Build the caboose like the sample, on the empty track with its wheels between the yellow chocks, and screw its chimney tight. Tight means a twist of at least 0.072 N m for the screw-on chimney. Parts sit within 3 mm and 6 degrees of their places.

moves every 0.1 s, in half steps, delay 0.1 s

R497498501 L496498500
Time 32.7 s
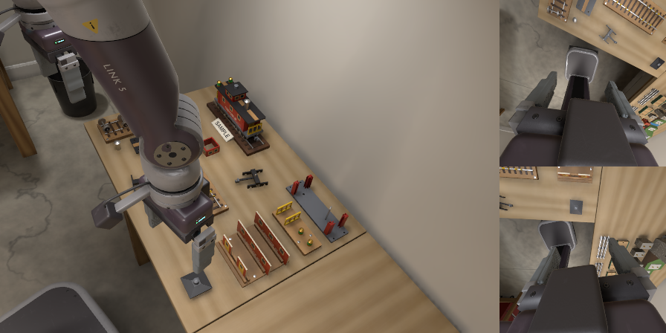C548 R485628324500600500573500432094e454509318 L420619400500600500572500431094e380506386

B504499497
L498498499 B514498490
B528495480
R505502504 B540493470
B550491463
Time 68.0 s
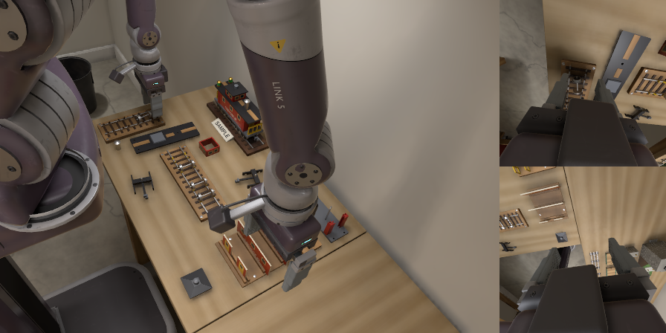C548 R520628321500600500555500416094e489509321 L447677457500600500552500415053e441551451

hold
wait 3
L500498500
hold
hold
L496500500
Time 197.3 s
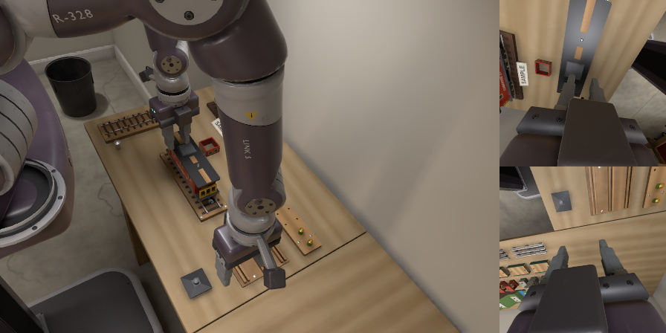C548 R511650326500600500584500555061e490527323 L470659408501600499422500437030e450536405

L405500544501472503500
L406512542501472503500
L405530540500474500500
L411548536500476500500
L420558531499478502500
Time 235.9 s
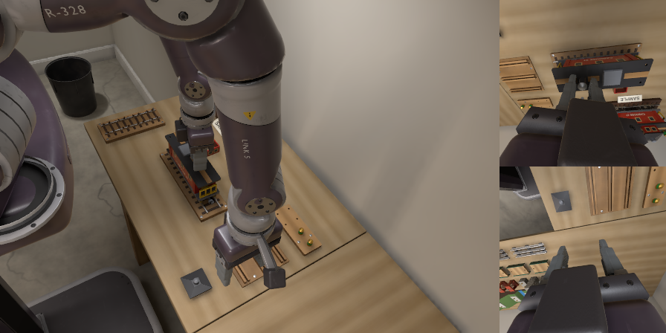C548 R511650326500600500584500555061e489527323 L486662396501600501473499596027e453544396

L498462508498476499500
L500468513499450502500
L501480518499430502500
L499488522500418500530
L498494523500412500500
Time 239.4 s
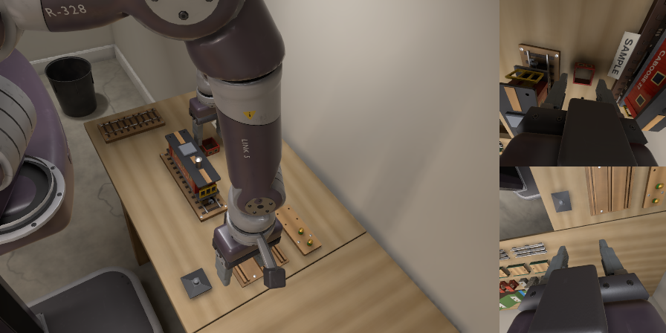C548 R511650326500600500584500555061e489527323 L489680433499600500584501555057e454562421

L498508499501500498500
hold
hold
hold
L497514501500498500500
L497528501501498498500
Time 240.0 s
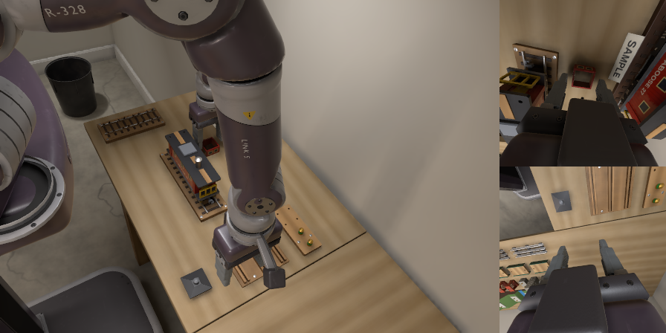C548 R511650326500600500584500555061e489527323 L489682433500600500583500555057e455565421

L497528501501498498500
L497520501
hold
hold
L500498500
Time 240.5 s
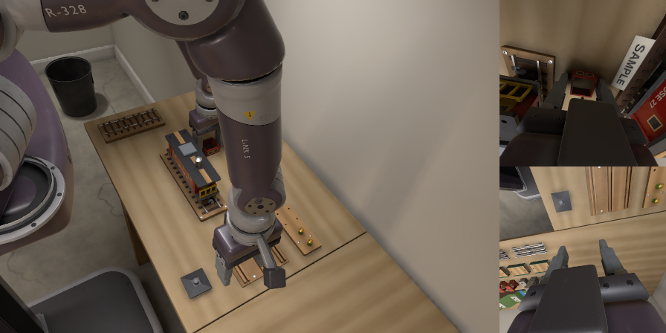C548 R511650326500600500584500555061e489527323 L489688434501600500582499557057e455571421

hold
L497498501500500500460
L497498501500500500460
L497498501500500500460
L498498499500500500490
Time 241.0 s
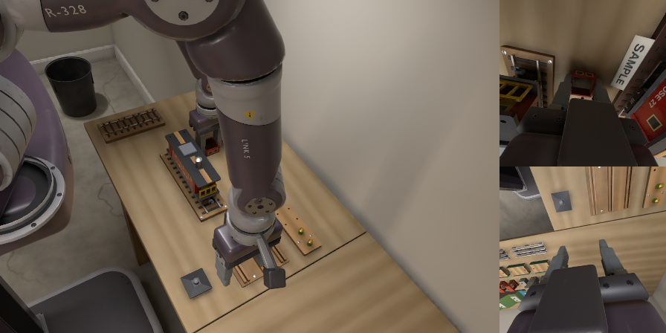C548 R511650326500600500584500555061e489527323 L489688434501600500582499557041e455571421

L498498499500500500490
L498498499500500500490
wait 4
L497472501
L497444501
L495420496
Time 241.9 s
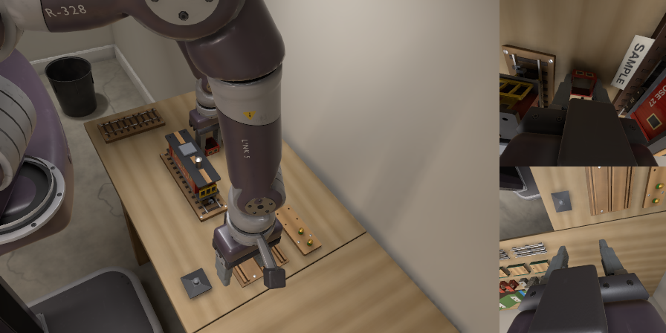C548 R511650326500600500584500555061e489527323 L489686434501600501582499557041e455569421

L491406487
L487402476
L483408466499502502500
L473434444
L465462427499504502500
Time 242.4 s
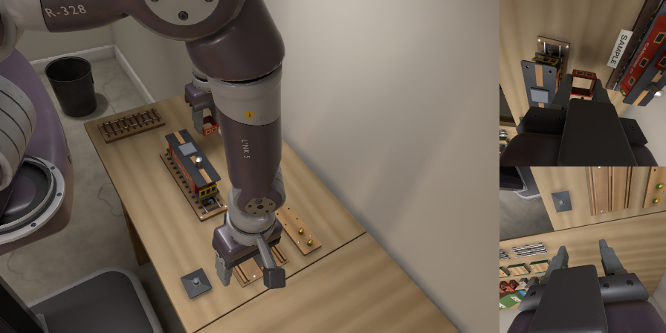C548 R511650326500600500584500555061e489527323 L487663429501600501583499556041e451547417

L460486420
L462500425
L471512443500502500500
L483516466
L491512487
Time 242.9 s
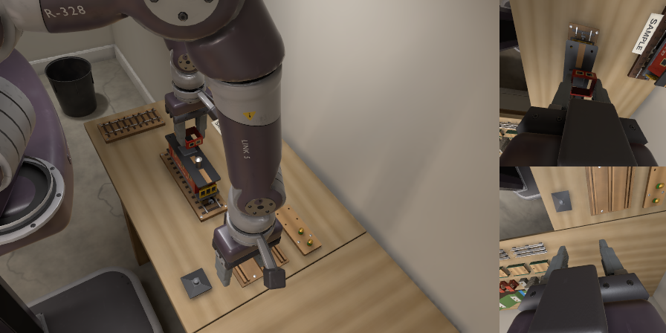C548 R511650326500600500584500555061e489527323 L479659410501600501584499554041e449539405

L495504496
L498500499498500499500
hold
L497498501
hold
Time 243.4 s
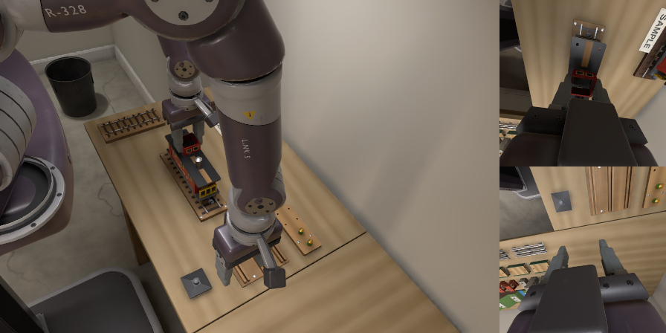C548 R511650326500600500584500555061e489527323 L478661408501600500584499554041e450540405

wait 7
L496498500500502500500
L494500499
L493504501500502500500
L495506502
L497504501
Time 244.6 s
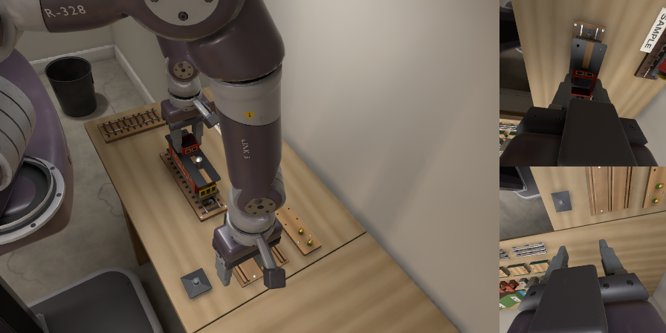C548 R511650326500600500584500555061e489527323 L478662409501600500585499553041e450541405

L498504499
L498504499
L497504501
L497504501
L497506501
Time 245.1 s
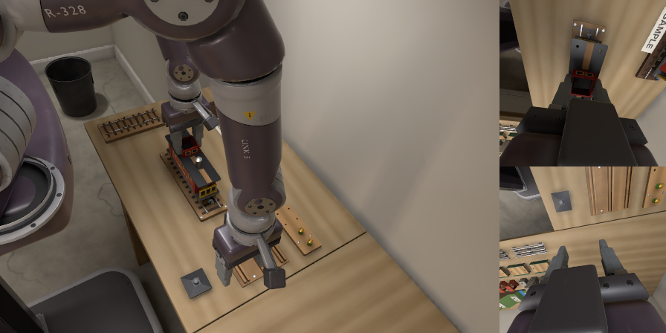C548 R511650326500600500584500555061e489527323 L478663408501600500585499553041e450542405

hold
L497498501
hold
hold
hold
hold
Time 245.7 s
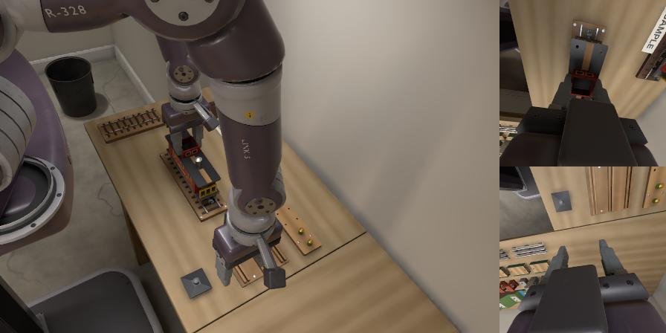C548 R511650326500600500584500555061e489527323 L478664409501600500585499553041e451543405

hold
R495500502500500500503 L497498501500500500510
R483518508
R471538515500502500500 L497496501
R457556522 L497482501
R448568527500502500500 L495464502500502500500
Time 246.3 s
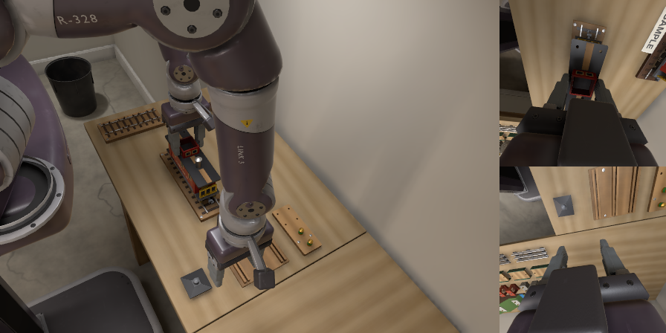C548 R507656328500600500584500554064e490530325 L478663409501600501585499553051e451542405

R445572528500504500500 L483452514500512500500
R446572526 L466450531500524500500
R449566525501502498500 L443466553500540500500
R457558522501502498500 L426484569499552502500
R471546515 L420492578499558502500
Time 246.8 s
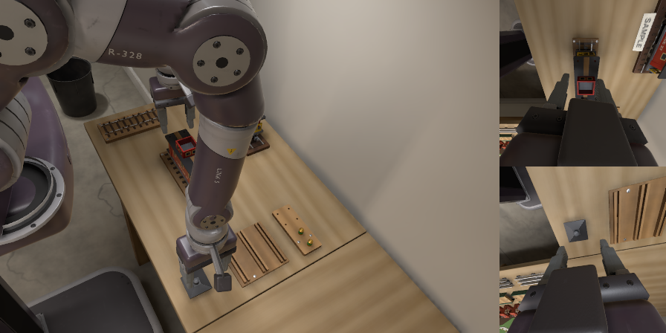C548 R494675335500600500585500552064e494547333 L469653417501600500595499533051e444532409

R483534508 L420494578502558501500
R490518502 L419494575502560501500
L419494575502560501500
L418494577502560501500
L418494577501558503500
